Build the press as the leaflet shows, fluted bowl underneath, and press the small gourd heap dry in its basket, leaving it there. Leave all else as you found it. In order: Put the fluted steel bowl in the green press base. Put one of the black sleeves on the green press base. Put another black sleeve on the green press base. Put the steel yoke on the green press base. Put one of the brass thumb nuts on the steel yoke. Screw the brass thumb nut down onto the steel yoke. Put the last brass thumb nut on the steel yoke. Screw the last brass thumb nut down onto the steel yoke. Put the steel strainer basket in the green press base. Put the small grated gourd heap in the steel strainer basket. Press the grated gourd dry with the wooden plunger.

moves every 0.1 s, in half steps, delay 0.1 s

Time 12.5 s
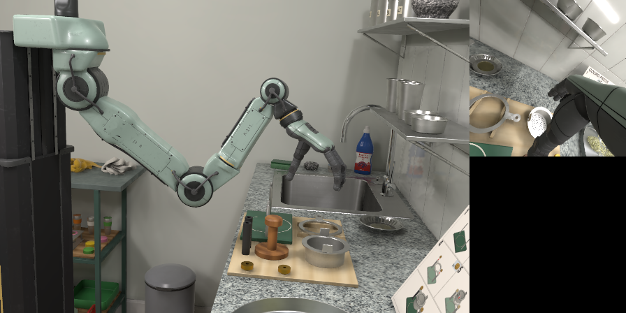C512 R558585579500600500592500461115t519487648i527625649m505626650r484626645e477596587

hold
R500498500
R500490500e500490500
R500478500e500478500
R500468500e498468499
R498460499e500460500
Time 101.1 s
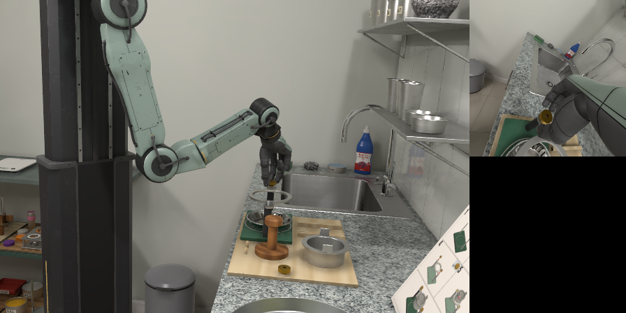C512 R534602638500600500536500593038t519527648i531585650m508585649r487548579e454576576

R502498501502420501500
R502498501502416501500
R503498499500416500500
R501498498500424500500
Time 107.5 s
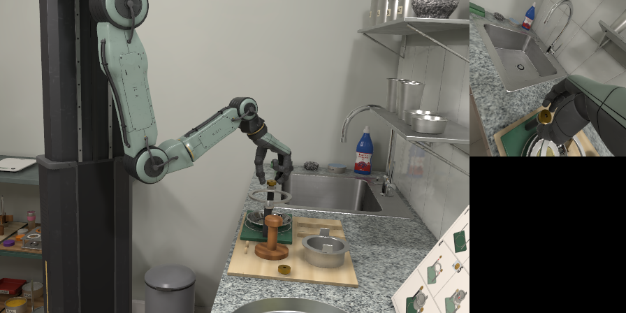C512 R534602639500600500585500552038t520527648i531585649m508584649r487549578e444578575

R503500499502432501500
R502500501503432499500
R500500500501430498500
R501498498500426500500
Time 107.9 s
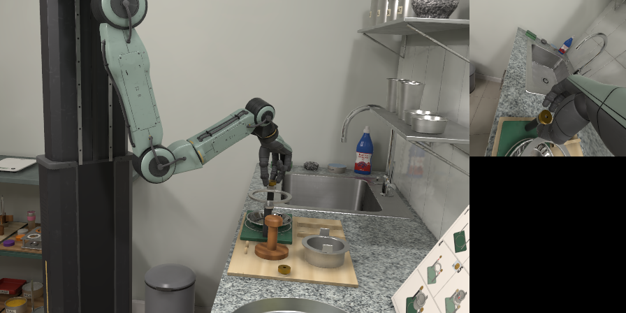C512 R534602639500600500540500592038t520527648i531585649m508584649r487548579e451577576

R501498498502424501500
R503500499502420501500
R502500501500416500500
R500498500500418500500
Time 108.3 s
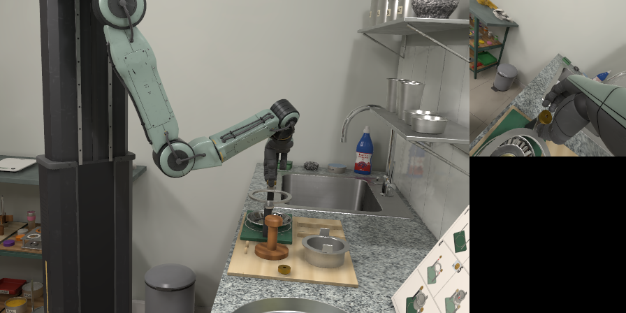C512 R534602639500600501487499599038t520527648i531585649m508584649r487548579e466572579

R501498498499426502500
R501498498499444502500
R500498500499472502500
hold
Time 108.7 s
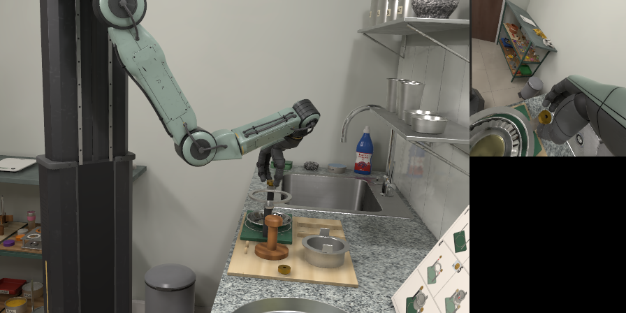C512 R534602638499600501448499586038t520527648i531585649m508584649r487548579e477566584

R498500499500500500500
hold
R500500500
Rt500502501i500499501m500498501
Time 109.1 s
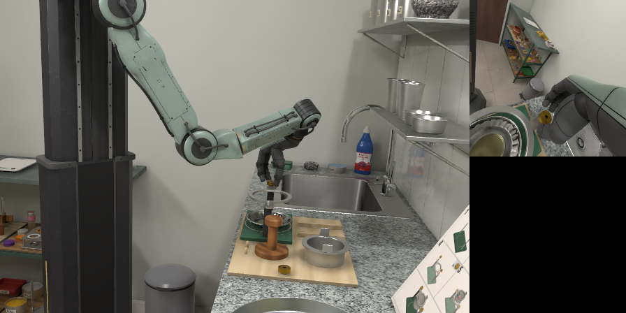C512 R534602638499600501448499586038t520527648i531585649m508584649r487548579e477566584

Rt500504501i500495501m500496501
R500502500t500504500i500492500m500495500
Rt500506500i500494500m500494500
Rt500502500i499499500m500499500
